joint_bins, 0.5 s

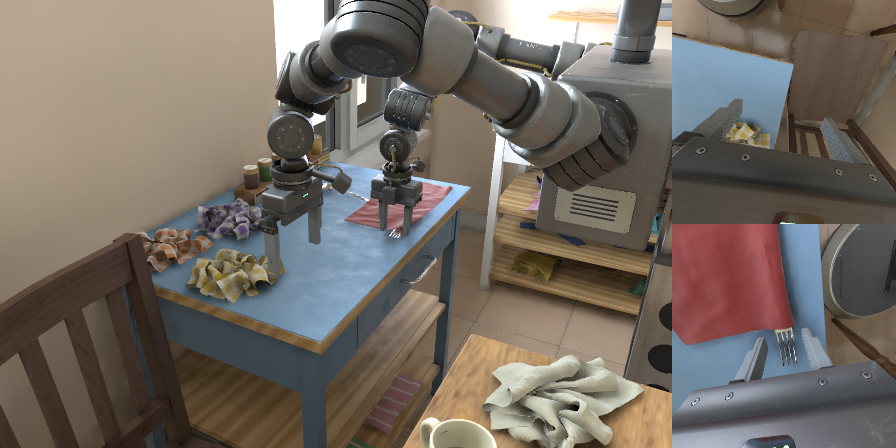R joints 104 -5 -123 94 -55 11 -82, 480 -1 784, 0 0 -100, -100 -2 0, 48. L joints -41 134 26 112 -57 22 144, 468 427 922, 0 0 -100, 0 100 0, 110. Torso joints 635. Base. Camera -41 1144 1385, 46 -78 -43, -86 -51 -1

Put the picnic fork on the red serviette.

125 127 126 126 129 126 126 112 128 128 128 128 128 128 128 255 128 128 128 128
